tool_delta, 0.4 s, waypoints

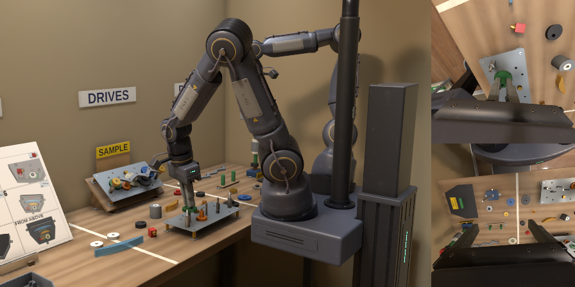R 131 223 1626, 0 100 0, -60 0 -80, 110. L -76 430 1281, 15 98 9, -53 0 84, 13. Camera 524, 0 20 98, 100 0 0

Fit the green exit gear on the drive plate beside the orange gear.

R500500500500500500500 L502500510500500500487
